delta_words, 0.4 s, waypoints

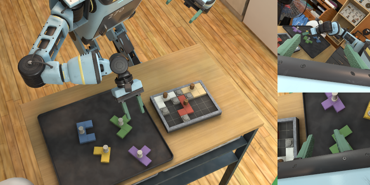R -10 1076 725, 29 80 -52, -87 0 -49, 50. L 172 859 1076, -59 7 -81, -77 -36 53, 110. Base. Camera 1984, 0 79 61, 100 0 0

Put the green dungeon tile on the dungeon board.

R left 57 down 6 near 4 cw 6 L right 0 B500500500
